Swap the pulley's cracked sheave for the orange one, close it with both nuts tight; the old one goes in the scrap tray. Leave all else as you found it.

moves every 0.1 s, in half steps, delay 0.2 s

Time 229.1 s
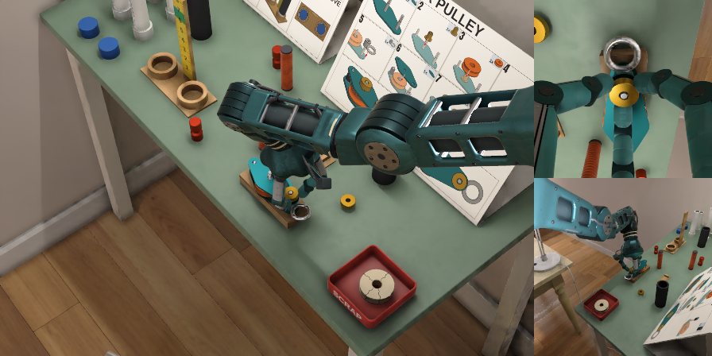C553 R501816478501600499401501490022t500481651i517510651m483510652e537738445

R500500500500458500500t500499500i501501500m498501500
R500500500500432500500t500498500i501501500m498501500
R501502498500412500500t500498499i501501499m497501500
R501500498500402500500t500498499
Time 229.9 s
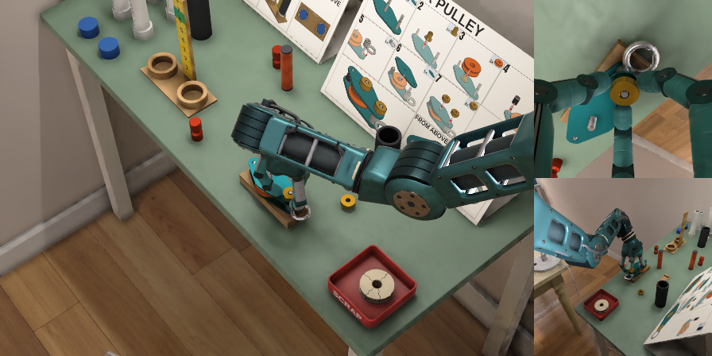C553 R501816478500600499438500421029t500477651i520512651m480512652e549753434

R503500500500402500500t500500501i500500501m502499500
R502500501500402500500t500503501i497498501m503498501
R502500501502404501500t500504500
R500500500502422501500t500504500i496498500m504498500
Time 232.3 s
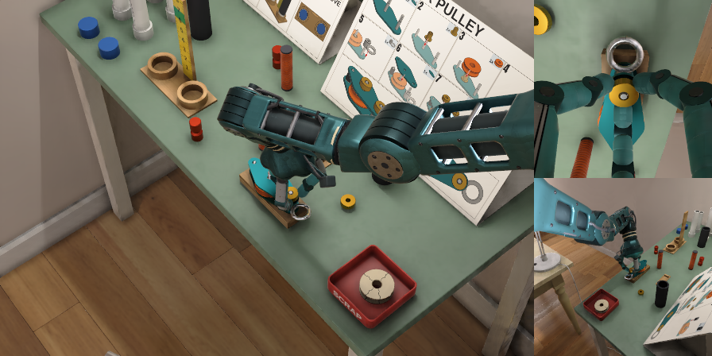C553 R501816478501600500401501484022t500482651i517510652m483510652e538739443

R499500502499458502500t500498500i501501500m498501500
R500502500499432502500t500498500i501501500m498501500
R500500500500414500500t500497500i502501500m498501500
R501500498500406500500t500498500i502501499m498501500
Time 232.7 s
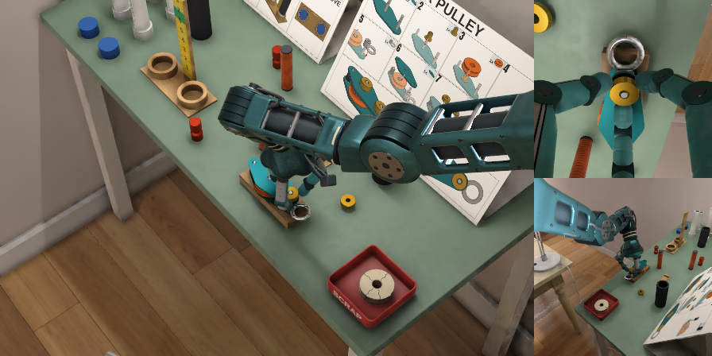C553 R501816478500600500403500474026t500480652i519511652m482510652e539742442

R501500498500404500500
R501502498500402500500t500499500
R500500500502402501500t500499500i501500500m499501500
R500500500502402501500t500498501i501500501
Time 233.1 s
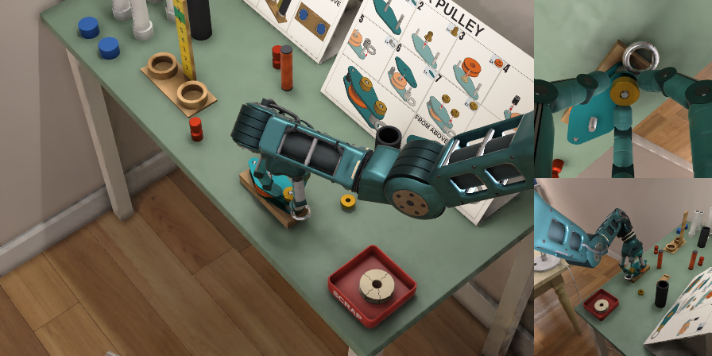C553 R501816478500600499438500422031t500477652i521512652m480512652e548753435

R501500498502402501500t500501501i499500501m502499500
R501500498500402500500t500504501i497498501m504498501
R503500500500406500500t500505500i496498500m504498500
R502500501502422501500t500504500i495497500m503498500
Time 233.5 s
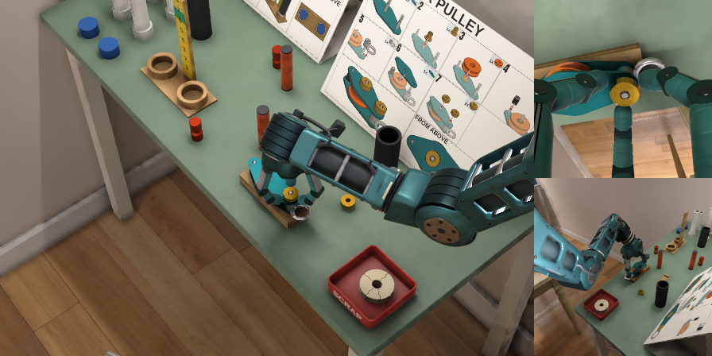C553 R501816478500600500503500400033t500476653i522513652m479512652e560761429

R502500501502444501500t500504498i496497498m504497498
R502500501500470500500t500507497i491495496m510494496
R500500500500494500500t500511495i487493493m515492492
R500500500500520500500
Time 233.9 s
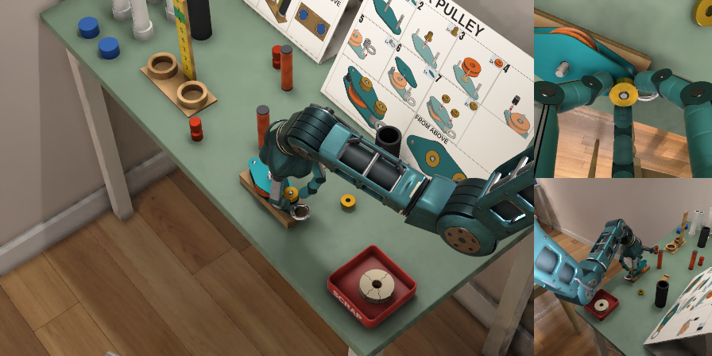C553 R501816478500600501555501417025t500480653i518510653m482511653e567765428

R500500500500542500500
R500500500499568502500
R500500500500588500500
R500500500500598500500
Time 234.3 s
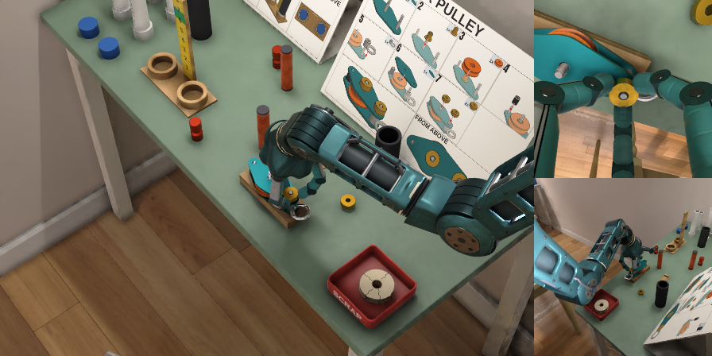C553 R501816478500600501547500412022t500482652i517510652m483510652e566765428

R500500500500598500500
R499500502500598500500
R499500502498598499500
R499500502498600499500
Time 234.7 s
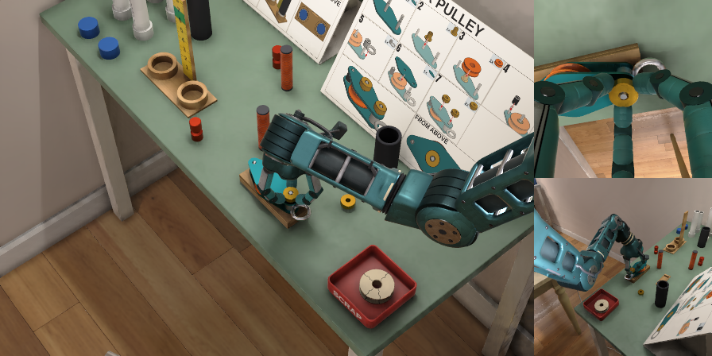C553 R501816478500600500484500401021t500482652i516510652m483510652e557760430

R499500502500598500500
R499500502500598500500
R499500502498594499500
R499498502498580499500
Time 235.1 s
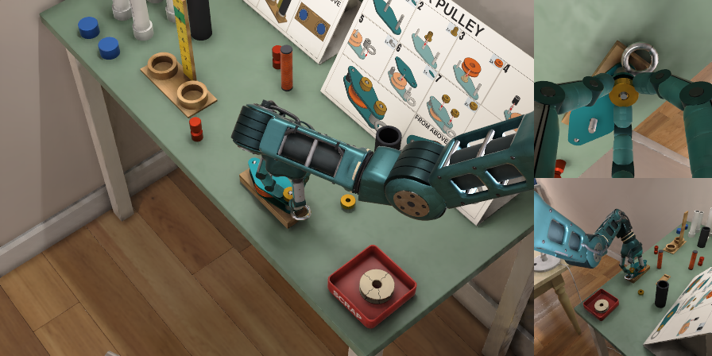C553 R501816478500600500424500435021t500482652i517510652m483510652e546751436

R499498502500560500500
R499500502499532502500
hold
hold
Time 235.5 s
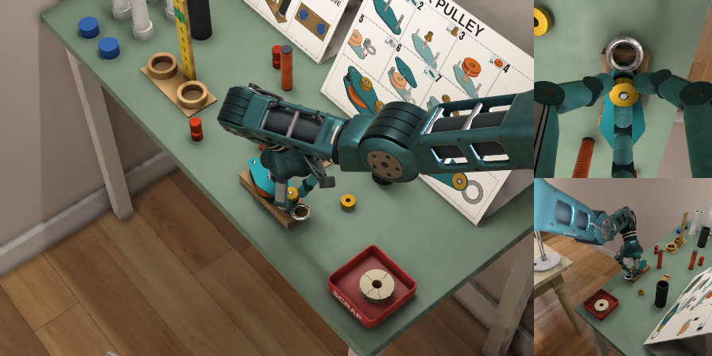C553 R501816478501600501401501486021t500482652i517510652m483510652e538739443

Rt500506497i492496496m508495496
R499500502500494500500t500502499i497499499m503498499
R499500502500476500500t500499500i501500500m499500500
R499500502500456500500t500499500m499501500
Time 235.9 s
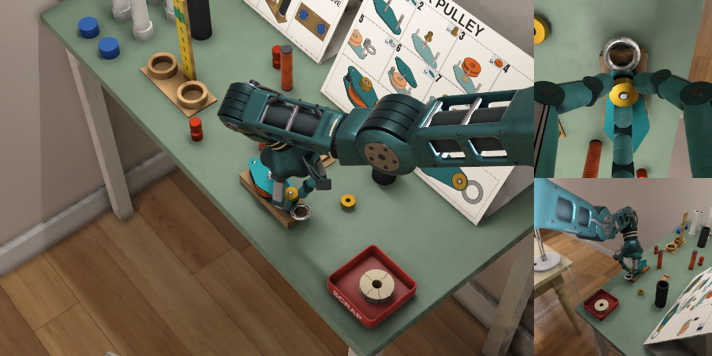C553 R501816478500600500400500491022t500482652i517510652m483510652e538738445

R500500500499432502500t500498500i501501500m498501500
R500500500500414500500t500498500i501501500m497502500
R501500498502404501500t500497500i502501500
R501500498502400501500i502501499
